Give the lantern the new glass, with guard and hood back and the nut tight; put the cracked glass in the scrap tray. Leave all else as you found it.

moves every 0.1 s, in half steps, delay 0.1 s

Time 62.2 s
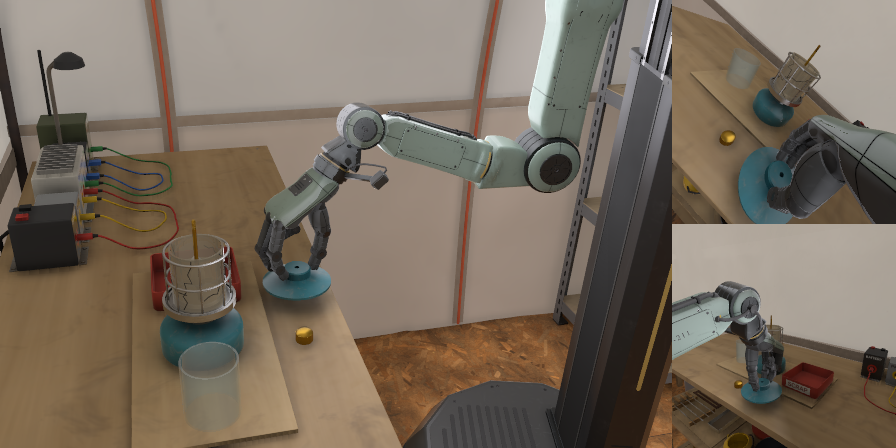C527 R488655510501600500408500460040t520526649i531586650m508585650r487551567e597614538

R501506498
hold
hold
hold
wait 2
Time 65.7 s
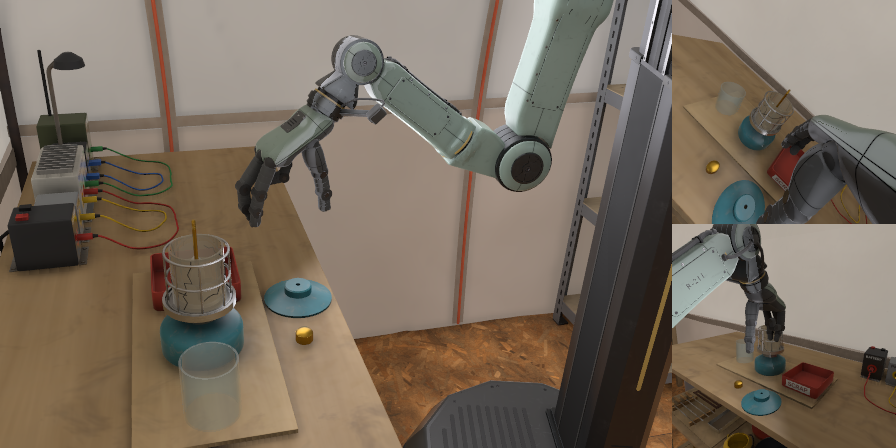C527 R484622506500600500408500460106t519493649i531619650m509618650r487549580e583612536

R448430445
R439444434
R432460428
R430476426
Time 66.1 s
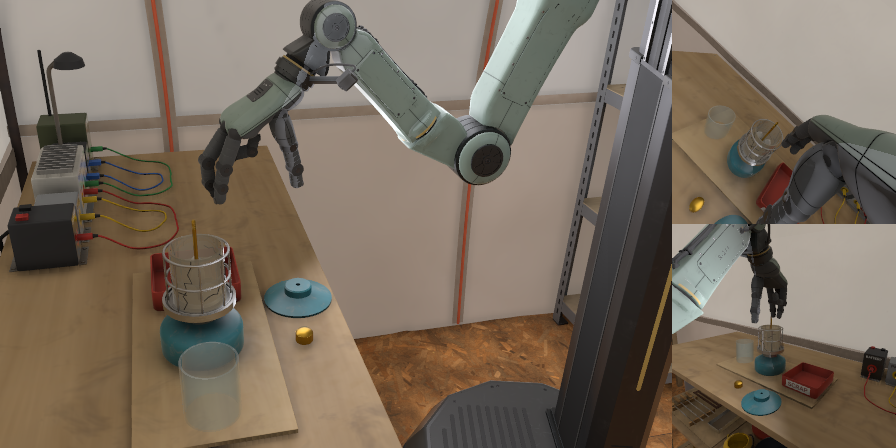C527 R472608493500600500408500460107t519493649i531619650m509619650r487549580e563606528

R430488426
R432498428
R445504442
R461506459
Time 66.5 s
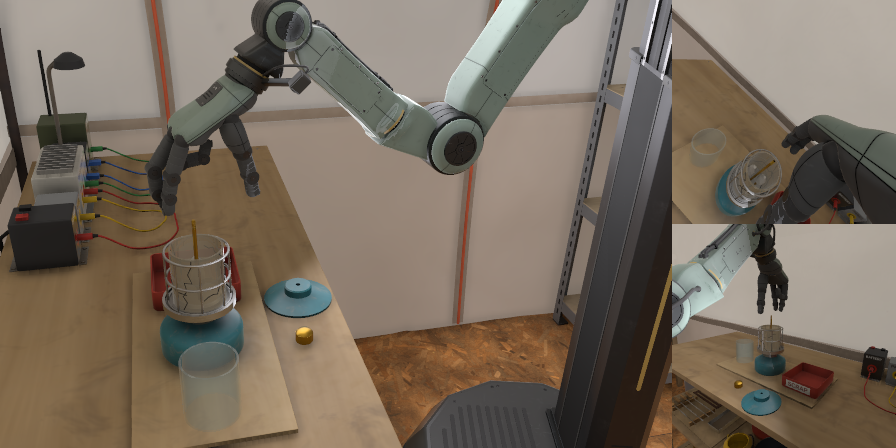C527 R457606477501600501408501460107t519493649i531619650m509619650r487549580e549598519

R480504480
hold
hold
hold
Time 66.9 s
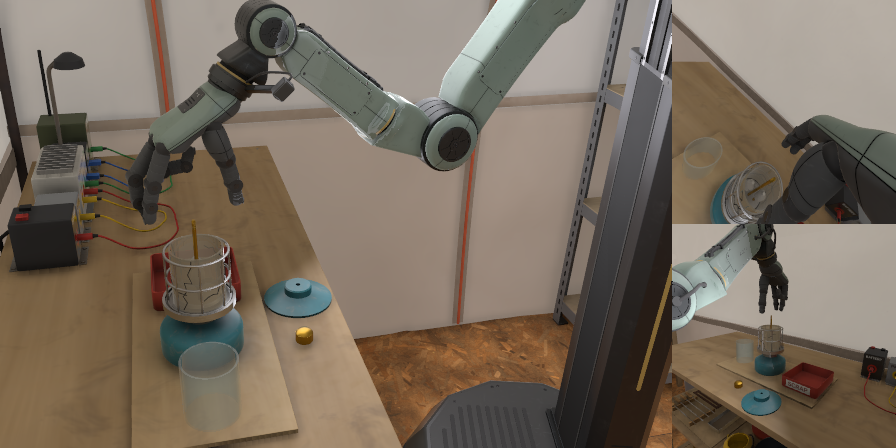C527 R453606473500600500408501460107t519493649i531619650m509619650r487549580e545595516

hold
hold
R500500500
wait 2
R500520500
R501542498
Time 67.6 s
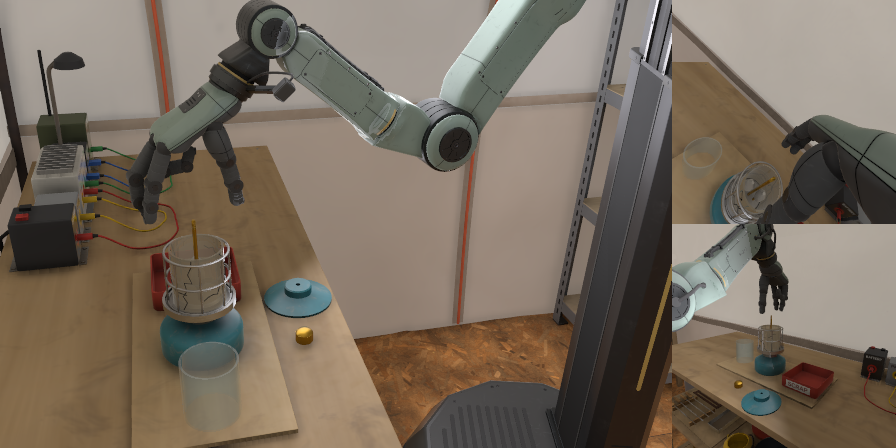C527 R453606473500600500408500460107t519493649i531619650m509619650r487549580e546595517

R501560498500498500500
R500566500
R500558500
R502542501
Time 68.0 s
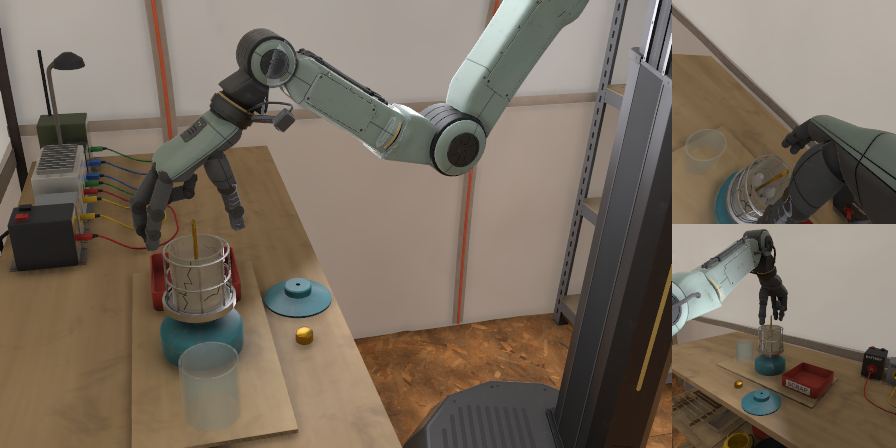C527 R453618473500600500409500459107t519493649i531619650m509619650r487549580e550599518

R500520500
R500506500
hold
Rt500501500m500499500
Rt500505500i500496500m500496500
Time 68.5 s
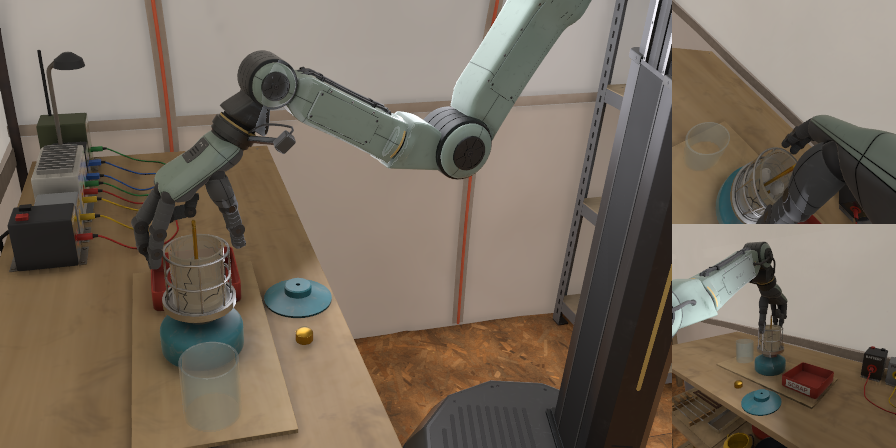C527 R453624473500600500409500459107t519493649i531619650m509619650r487549580e552600519

Rt500508500i500493500m500492500
Rt500505500i500491500m500496500
Rt500503500i500498500m500496500
Rt500501500i500502500m500500499
Rt500505501i500501500m500498500r500500499
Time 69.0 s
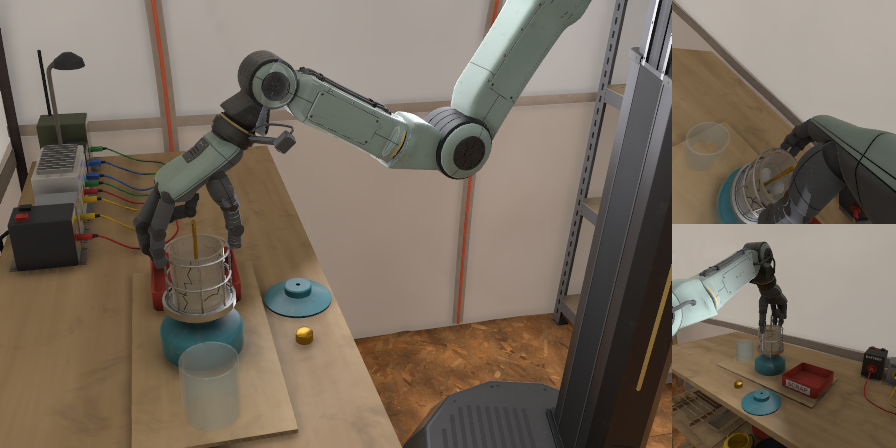C527 R453624473500600500409500459094t520499649i531613650m508613650r487549580e552600519

Rt500508501i500498500m500497500r500500496
hold
Rt500506500m500496500r500500496
Ri499498500r500500497
Ri499497500m500495500r500500497
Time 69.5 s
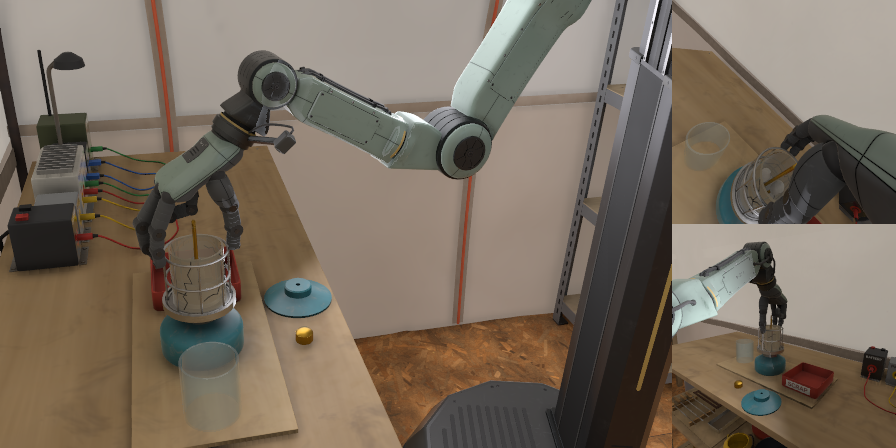C527 R453624473500600500409500459092t520502649i531613650m508613650r487549575e552600519

Rt500506501r500501497
R500496500
R502478501t500507501r500501497
R500458500
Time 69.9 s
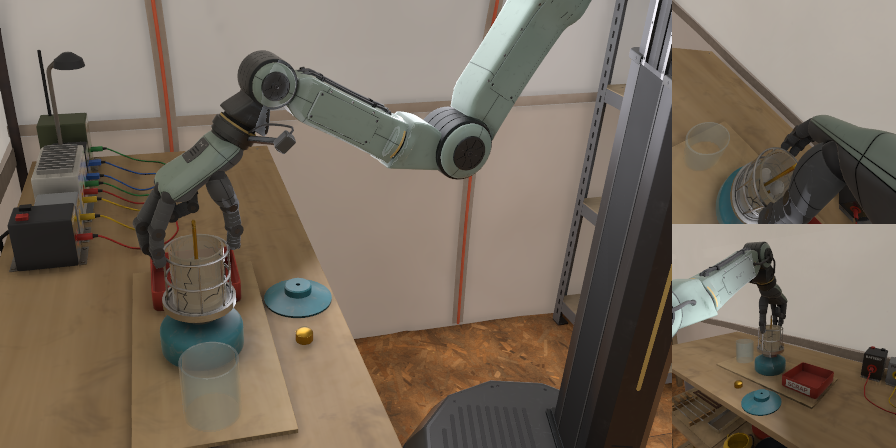C527 R453624473500600500409500459092t520501649i530612650m508612650r487550572e552600519

R500442500t499507500r500501497
R500432500
R500428500
R500426500500500500500
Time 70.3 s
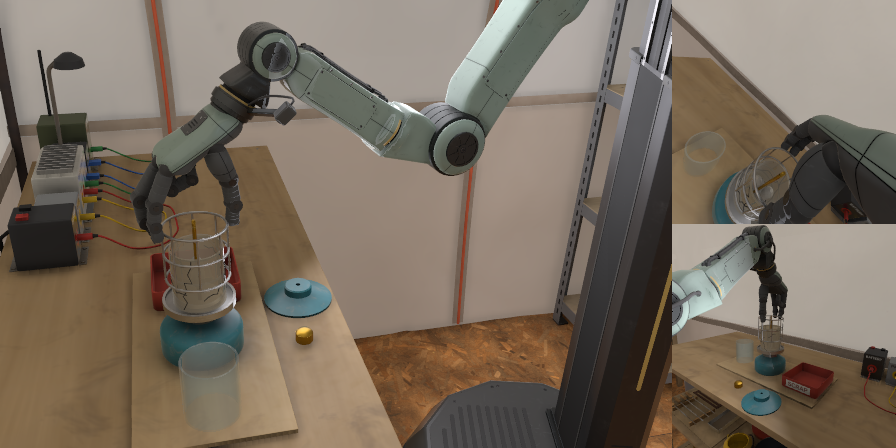C527 R453612473500600500409500459092t519501649i530612650m508612650r487551568e548597517

R502422501
R504420499
R517424492
R535434486
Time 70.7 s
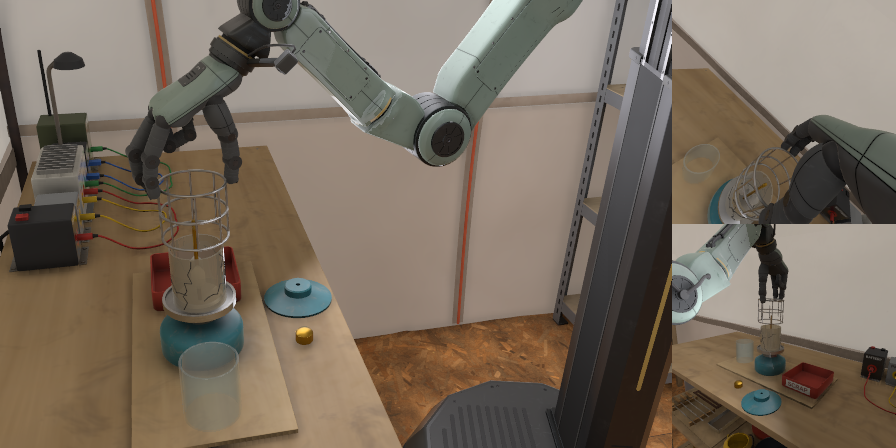C527 R454595473499600500409499459092t519501649i530612650m508612650r487551568e541592515

R556464477
R572496469
R581524465
R584542464
